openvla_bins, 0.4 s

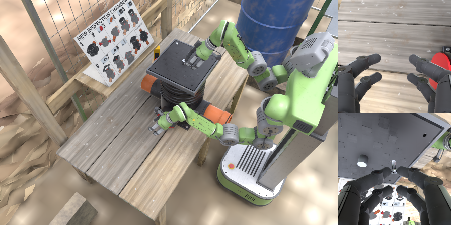R 99 -242 1311, -55 41 73, -15 81 -56, 8, tips 18 -13 146, 18 12 147, -18 10 146, -18 -11 146. L -75 73 1473, -54 30 78, 45 -68 58, 45, tips 19 30 147, 18 -31 146, -18 -31 147, -18 31 147. Base. Camera 1474, 0 -55 -83

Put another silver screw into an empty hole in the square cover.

130 177 121 128 132 132 10 128 128 128 128 128 128 128 128 128 128 128 128 128 128 128 128 128 128 92 128 128 128 128 128 128 128 128 128 128 128 128 128 128 128
